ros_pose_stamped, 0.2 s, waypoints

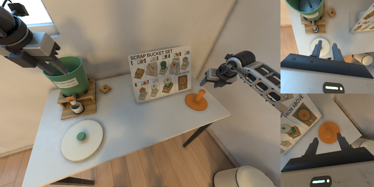R 537 -370 174, 38 -7 -92, -19 -98 0, 62. L 407 270 367, 34 0 -94, 1 -100 0, 35. Base. Head 0 49. Camera 119 0 580, 66 0 -75, 0 -100 0
right_pose: {position: {x: 0.5373, y: -0.3703, z: 0.1742}, orientation: {x: 0.976, y: -0.092, z: 0.198, w: 0.018}}
right_gripper: {position: 0.0617}
left_pose: {position: {x: 0.4067, y: 0.2696, z: 0.3668}, orientation: {x: -0.985, y: -0.003, z: -0.175, w: 0.001}}
left_gripper: {position: 0.0350}
base: {forward: 0.0000, left: 0.0000, turn_left: 0.000}
head: {pan: 0.000, tilt: 0.850}

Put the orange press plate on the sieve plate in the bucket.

right_pose: {position: {x: 0.5389, y: -0.3710, z: 0.1684}, orientation: {x: 0.976, y: -0.091, z: 0.198, w: 0.020}}
left_pose: {position: {x: 0.4065, y: 0.2697, z: 0.3668}, orientation: {x: -0.984, y: -0.005, z: -0.176, w: 0.001}}
head: {pan: 0.002, tilt: 0.850}
